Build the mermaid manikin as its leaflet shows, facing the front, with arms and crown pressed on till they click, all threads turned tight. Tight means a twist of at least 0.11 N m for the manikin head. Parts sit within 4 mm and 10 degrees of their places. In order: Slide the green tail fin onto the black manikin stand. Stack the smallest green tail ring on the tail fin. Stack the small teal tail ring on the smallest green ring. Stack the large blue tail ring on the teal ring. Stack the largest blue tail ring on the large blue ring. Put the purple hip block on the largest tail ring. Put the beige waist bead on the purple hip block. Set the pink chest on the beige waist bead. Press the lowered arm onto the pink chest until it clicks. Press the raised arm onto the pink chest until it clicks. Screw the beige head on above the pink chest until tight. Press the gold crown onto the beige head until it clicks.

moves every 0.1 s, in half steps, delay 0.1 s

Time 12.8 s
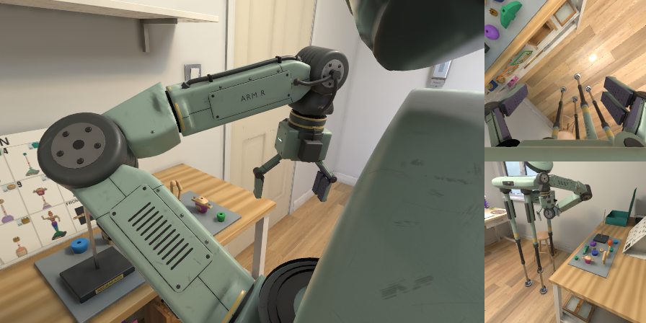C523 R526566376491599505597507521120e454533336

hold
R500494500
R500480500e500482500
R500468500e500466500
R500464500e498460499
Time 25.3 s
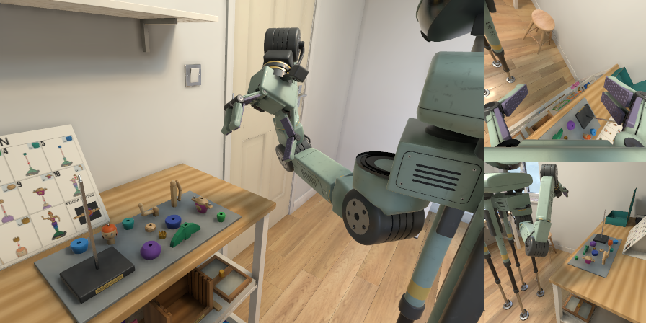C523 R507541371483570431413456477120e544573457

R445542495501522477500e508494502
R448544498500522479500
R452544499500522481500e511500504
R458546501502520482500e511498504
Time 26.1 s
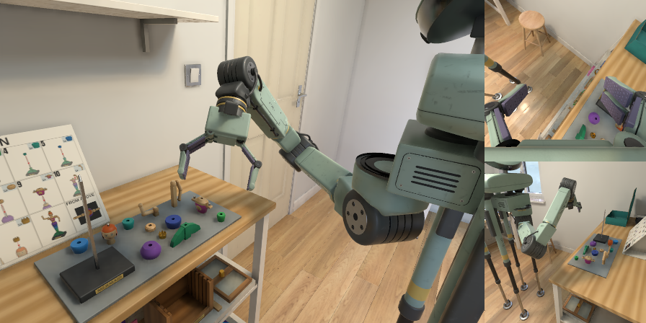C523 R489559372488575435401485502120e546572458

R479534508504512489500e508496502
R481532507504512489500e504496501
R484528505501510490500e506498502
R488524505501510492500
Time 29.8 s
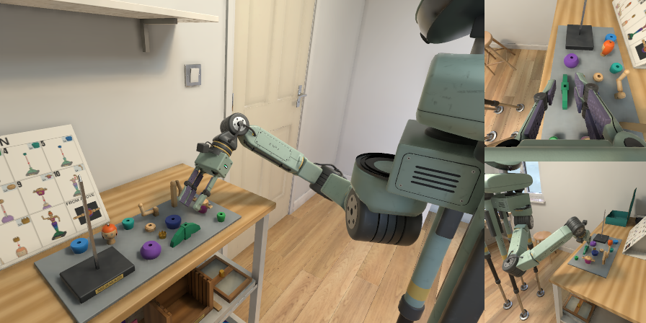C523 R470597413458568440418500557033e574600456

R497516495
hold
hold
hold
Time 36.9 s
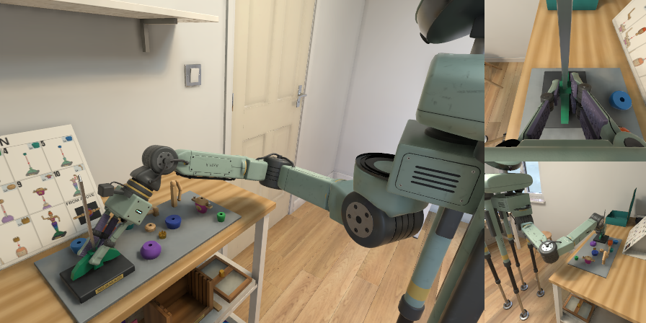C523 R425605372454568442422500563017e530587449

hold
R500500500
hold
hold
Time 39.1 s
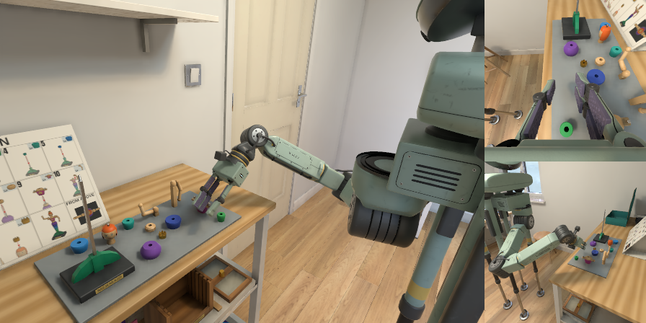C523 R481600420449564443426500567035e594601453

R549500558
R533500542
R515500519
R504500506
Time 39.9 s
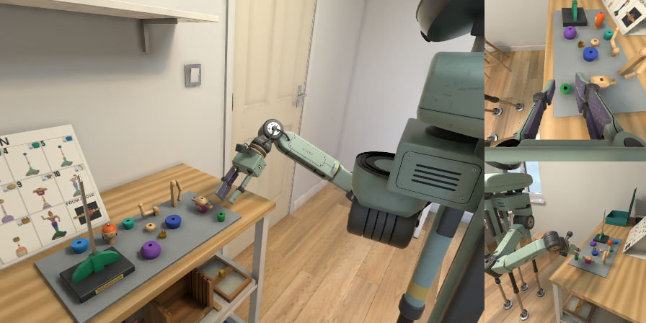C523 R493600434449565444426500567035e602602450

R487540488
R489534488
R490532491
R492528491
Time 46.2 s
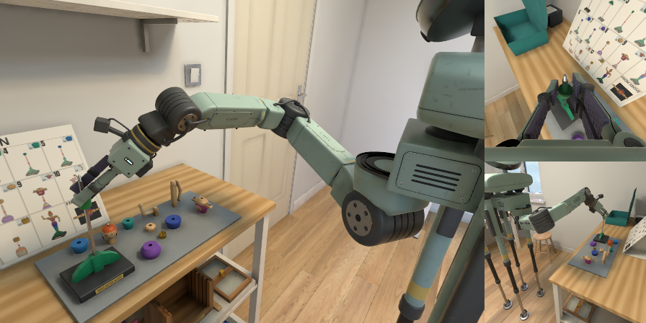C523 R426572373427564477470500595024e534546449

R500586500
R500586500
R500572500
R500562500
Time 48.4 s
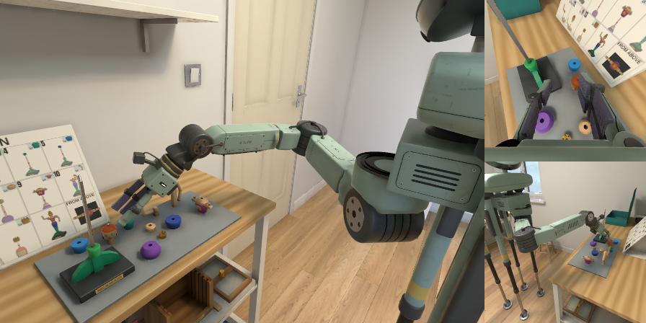C523 R432594400434567467455500589047e554562459

R486512590503484497500
R491524560503488497500
R494532525
R498524508
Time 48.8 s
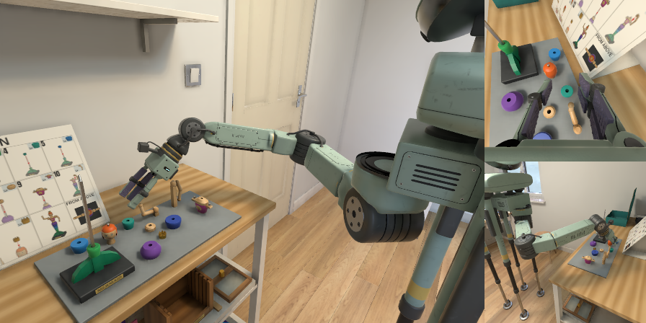C523 R429598419441569459444501583047e553571459

hold
hold
hold
R495518496
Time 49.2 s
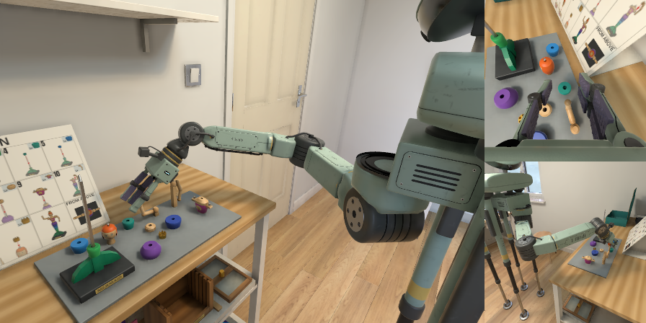C523 R429600420440570460445501583047e553572459

R490534491
R488540490
R488536490
R490532493
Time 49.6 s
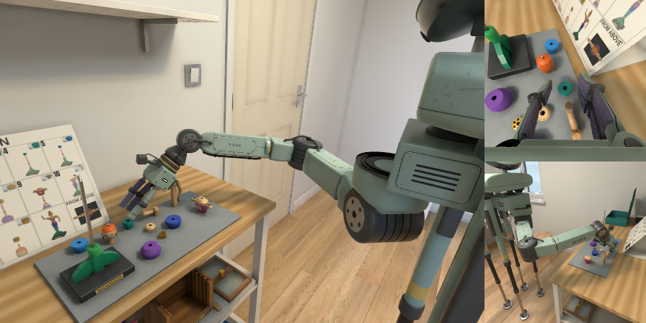C523 R427606418440570460445501583047e551575459

R491528495
R495516496
hold
hold
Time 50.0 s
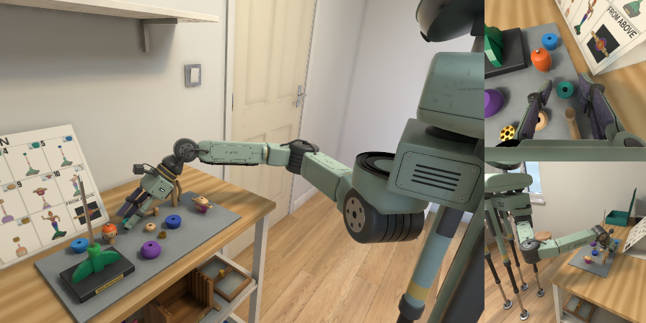C523 R425611417440570460445501583047e550577458

R499500502502500501476
hold
hold
hold
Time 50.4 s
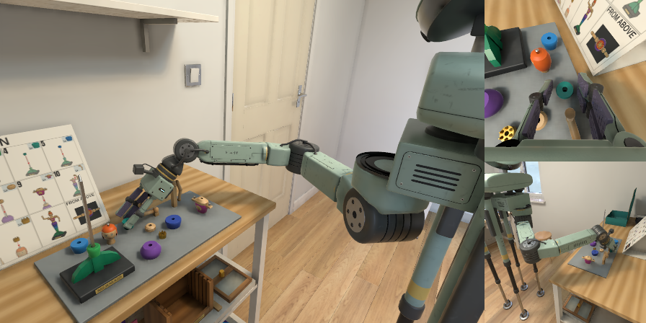C523 R425611417440570460445500583040e550577458

hold
hold
hold
hold
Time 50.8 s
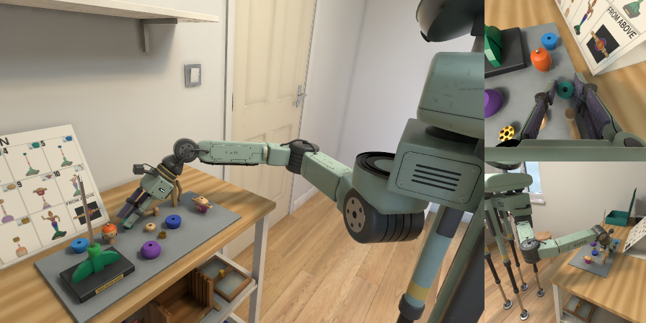C523 R425611417440570460445500583031e550577458

R500500500500500500490
hold
hold
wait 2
R500478500
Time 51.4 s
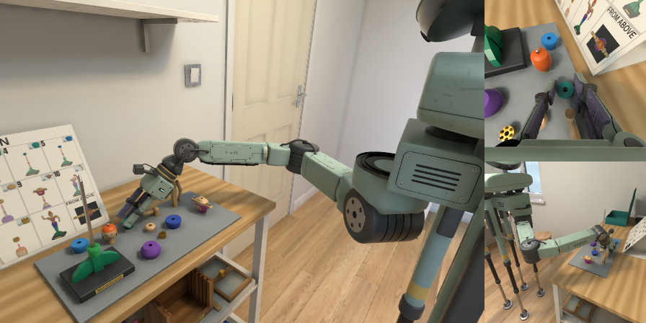C523 R425611417440570460445500583030e550577458

R500450500
R501424496
R502408492
R503402478
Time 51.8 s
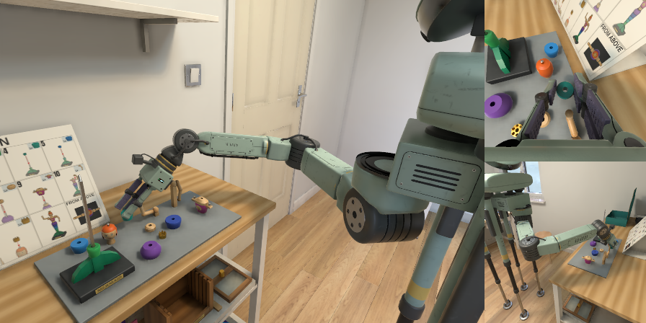C523 R425599417440570461445500583030e549569458

R505406464
R509412446
R512420437
R512422430497502501500
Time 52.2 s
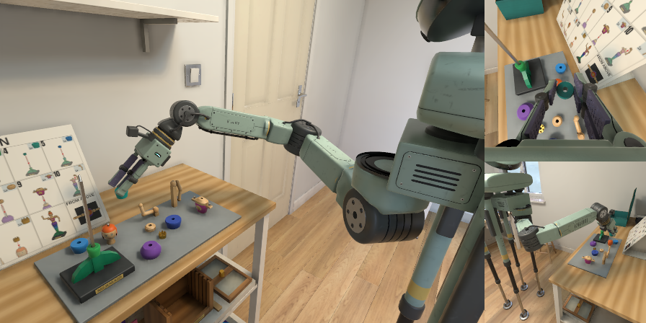C523 R426581409440570461445500583030e548559457

R512422430
R512426430500500500500
R512424428
R511428432
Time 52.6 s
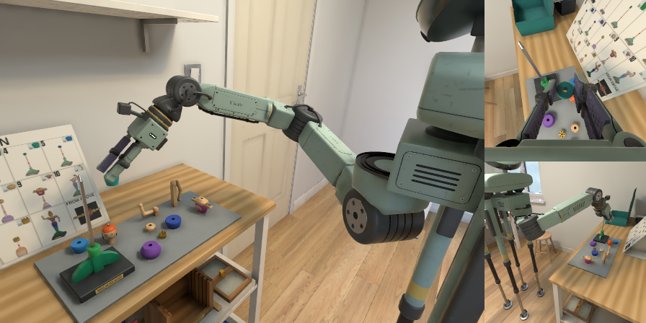C523 R430562392440570461446500584030e544544453

R509434438
R509450452
R506464468
R503482484
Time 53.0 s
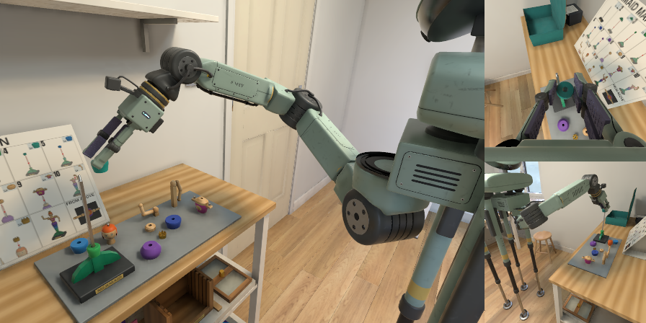C523 R432550381440570461446500584030e542536449

hold
hold
hold
R485500487500502500500e475510494
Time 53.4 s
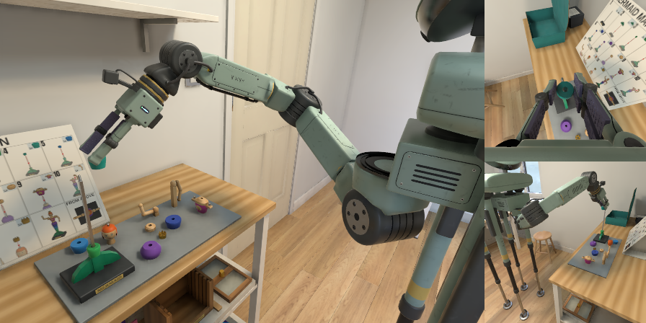C523 R432547379440569461445500584030e541535448

R471502474e455520490
R467504471e455510483
R474504477
R486506485
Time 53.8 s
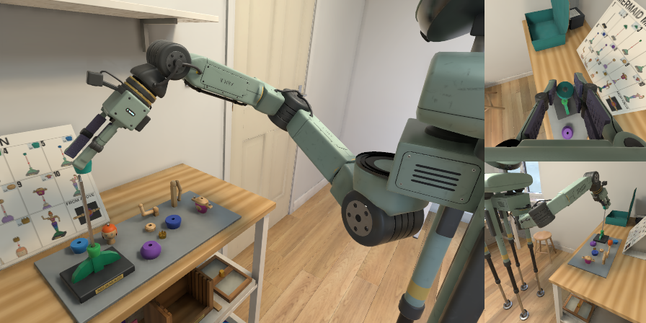C523 R426548373440570461446500584030e532537445

R496512494
R500520500
R501522503
R499522502
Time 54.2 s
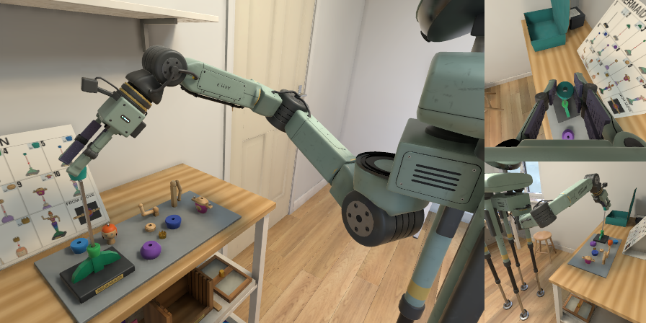C523 R425551373439570461446500584030e532538445

R500520500
R500516500
hold
R500500500
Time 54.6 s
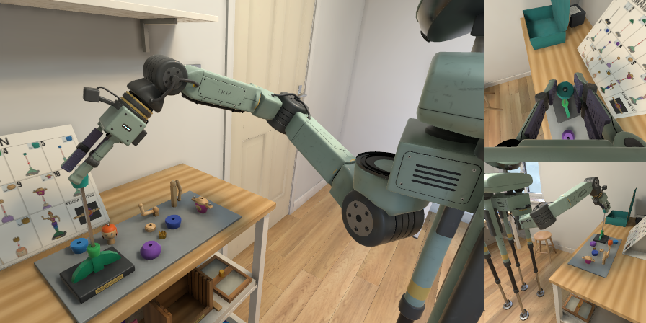C523 R425555373439570461446500584030e532540446

hold
R500504500
R500522500
R500544500
R498568499
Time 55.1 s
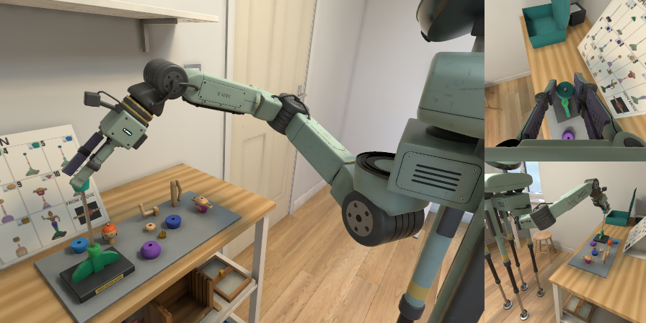C523 R425558373439570461446500584030e533540447

R497584501
R499594502
R500594500
R500586500
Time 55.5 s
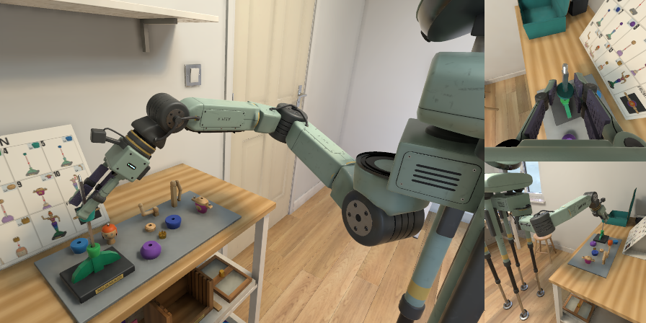C523 R425576373439569461446500584030e534548450

R500568500
R500550500
R500534500500500500516
R500514500
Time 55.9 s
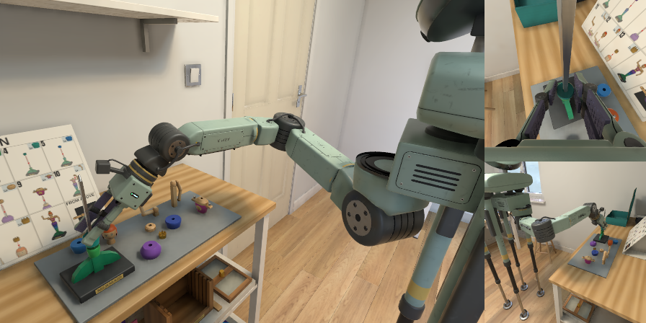C523 R425590372439569461446500584030e534554451

hold
R500500500
hold
hold
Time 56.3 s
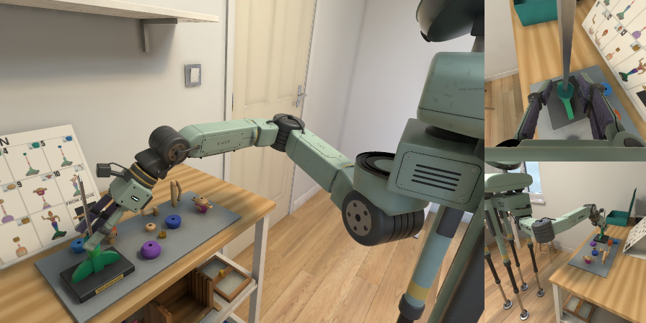C523 R425591372439569461446500584046e534555452

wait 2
R519494514
R535488530
R524488556499504502500
R499494575496506505508
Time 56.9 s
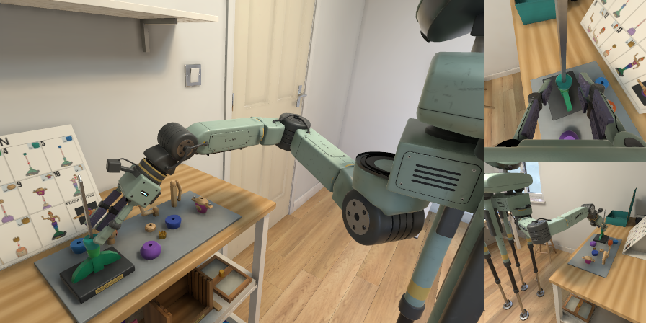C523 R430590377439569461447500585046e538555453

R467510578496508505500
R439522567496510505500
R423536543496508505500
R426542522
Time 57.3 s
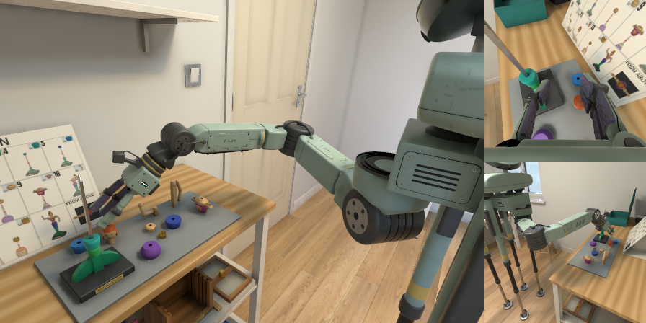C523 R421592393434565463452500588054e543561456

R440538510499504502500
R461524502
R481512500501502503500
R494504500
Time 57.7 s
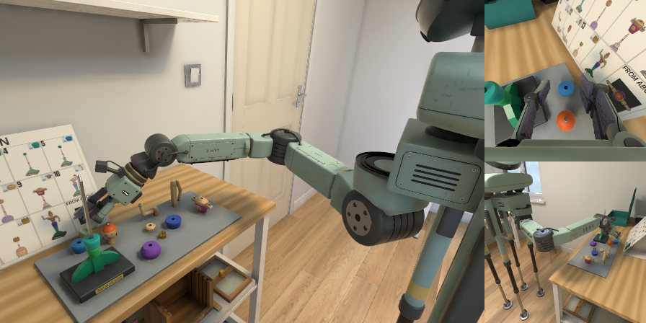C523 R409600395433564464454501589054e534566453

hold
hold
hold
R493516496
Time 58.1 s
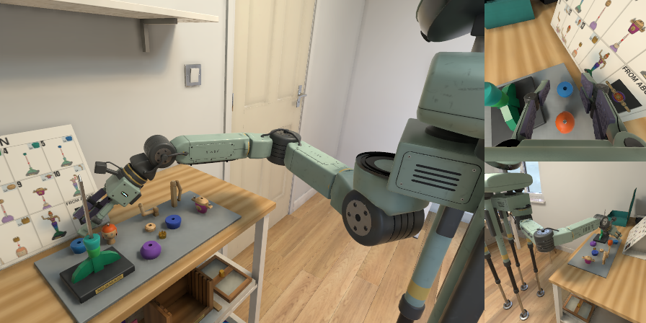C523 R409600395432564465454500589054e533567453

R487534494
R486540491
R487538494
R489532494
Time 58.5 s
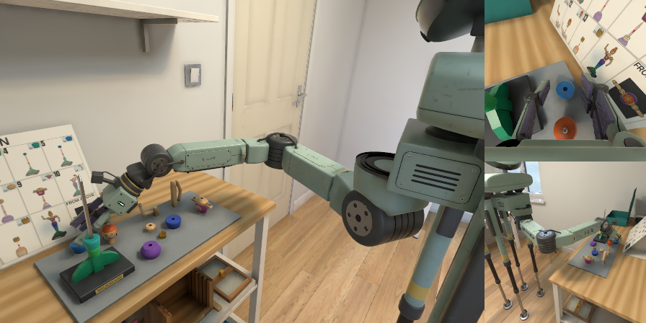C523 R407606393432564464454500589054e531569452

R489528494
R493516496
hold
hold
